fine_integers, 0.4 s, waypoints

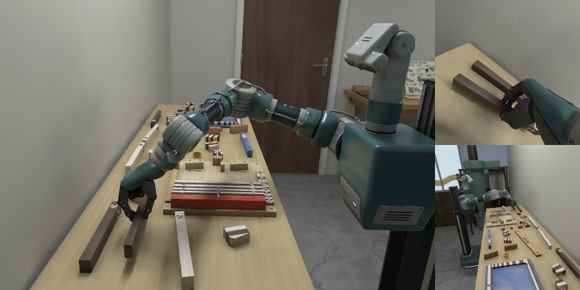R 626 61 883, 0 0 -100, 100 1 0, 12, tips 15 32 124, 24 59 126, 6 60 125, -10 40 60, -21 40 54. Base. Camera 455 827 1316, -2 -95 -32, -100 1 3
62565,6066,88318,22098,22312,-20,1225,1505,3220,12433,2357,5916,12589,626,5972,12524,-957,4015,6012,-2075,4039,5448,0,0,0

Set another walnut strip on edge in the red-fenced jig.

63614,4184,94327,19701,23741,1040,0,1697,4538,12029,2211,5178,12371,605,5368,12293,-952,4111,5726,-2081,4035,5230,5,-2,3
